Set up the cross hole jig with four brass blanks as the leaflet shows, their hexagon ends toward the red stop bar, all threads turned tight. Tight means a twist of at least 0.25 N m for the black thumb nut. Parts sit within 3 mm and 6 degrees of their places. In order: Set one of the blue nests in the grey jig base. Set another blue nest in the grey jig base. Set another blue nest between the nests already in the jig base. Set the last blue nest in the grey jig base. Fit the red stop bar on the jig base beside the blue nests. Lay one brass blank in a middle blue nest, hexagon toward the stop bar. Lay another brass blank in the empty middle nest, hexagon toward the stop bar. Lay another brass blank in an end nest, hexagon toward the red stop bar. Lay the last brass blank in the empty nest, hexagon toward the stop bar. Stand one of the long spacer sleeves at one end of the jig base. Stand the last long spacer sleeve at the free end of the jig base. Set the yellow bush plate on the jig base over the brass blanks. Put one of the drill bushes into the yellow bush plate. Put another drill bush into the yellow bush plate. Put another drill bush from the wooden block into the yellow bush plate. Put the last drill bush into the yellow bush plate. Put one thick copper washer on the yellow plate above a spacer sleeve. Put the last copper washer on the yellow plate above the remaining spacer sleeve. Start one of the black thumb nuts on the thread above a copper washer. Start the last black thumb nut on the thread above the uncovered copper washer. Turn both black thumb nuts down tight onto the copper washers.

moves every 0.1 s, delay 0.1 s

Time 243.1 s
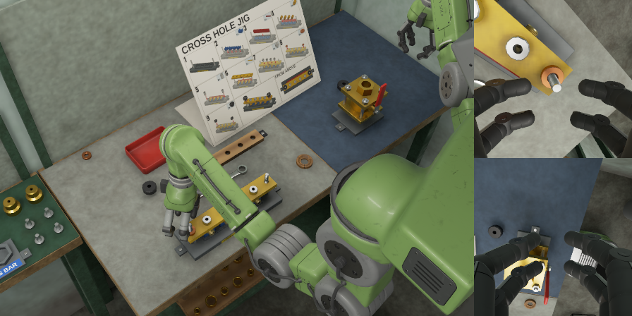C552 R619743527500600500579500438024t518480646i518520647m482520646r482480647e622705454 L467777411495598482480481404051t519534634i518467634m482468634r482532633e523736369

hold
L500500499m500499500
hold
hold
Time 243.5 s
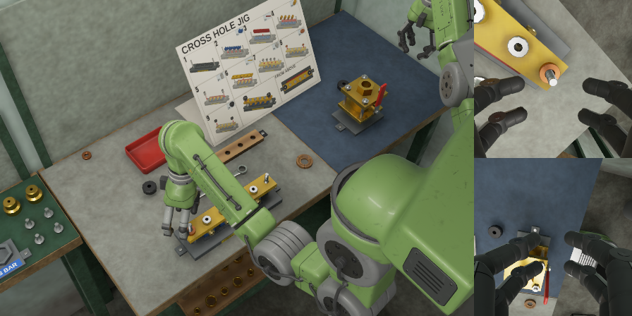C552 R619743527500600500579500438024t518480646i518520647m482520646r482480647e622705454 L467775411495598481480481404056t519536636i518464636m482464636r482536636e522735369

B506505500
B517513500
B528521499
B537528499
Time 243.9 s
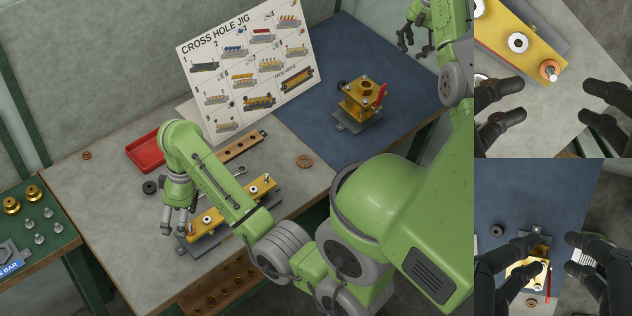C552 R618743528500600500579500438024t518480646i518520647m482520646r482480647e619705455 L465774411494598482480481404056t519536636i518464636m482464636r482536636e519735370

B544534500
B547537500
B547536500
R503499498 B543533500
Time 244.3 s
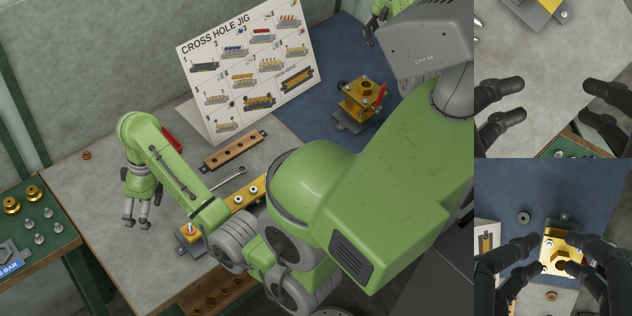C552 R590743535501600500579499438024t518480646i518520647m482520646r482480647e591705463 L438776419495598481480481404056t519536636i518464636m482464636r482536636e490735378

B536527500
B526520500
B515512500
hold
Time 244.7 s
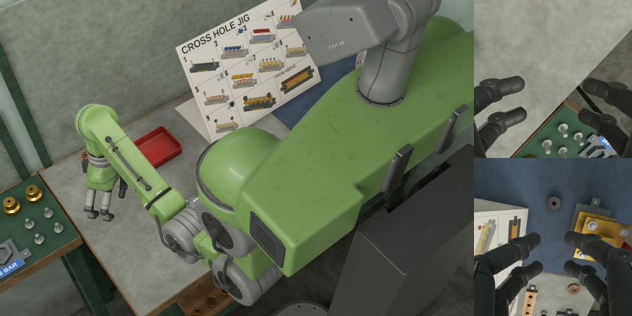C552 R574743539501600500579499438024t518480646i518520647m482520646r482480647e578705465 L421776423495598481480481404056t519536636i518464636m482464636r482536636e478735381

hold
hold
hold
hold
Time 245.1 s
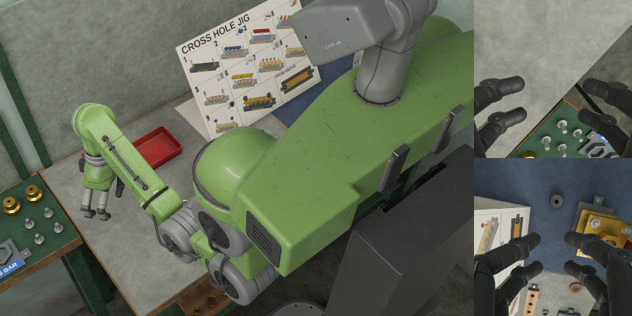C552 R574743539500600500579500438024t518480646i518520647m482520646r482480647e576705466 L421775422495598482480481404056t519536636i518464636m482464636r482536636e476735381

hold
hold
hold
hold
